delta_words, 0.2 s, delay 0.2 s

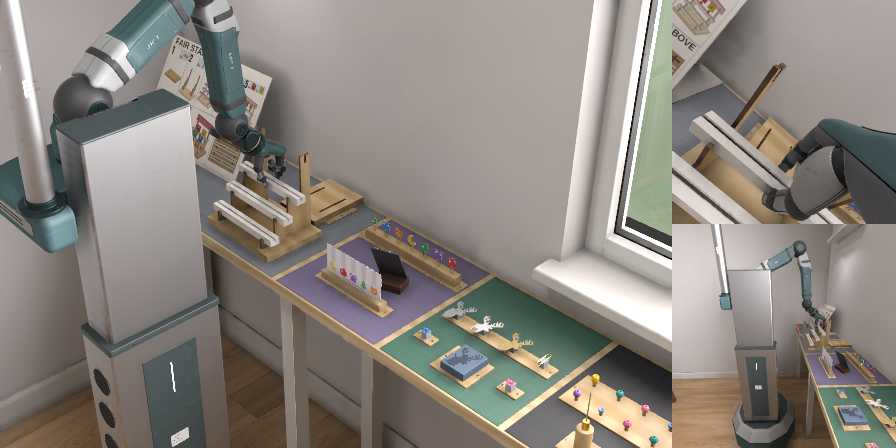R -168 1288 2217, 0 100 6, 75 -4 66, 12, tips 15 28 125, 15 64 126, 7 45 63. Base. Camera 2245, 0 54 84, 100 1 0

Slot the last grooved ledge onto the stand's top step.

R down 1 tipaway 0 open 14t500491500i499510499m500499505 B500500500
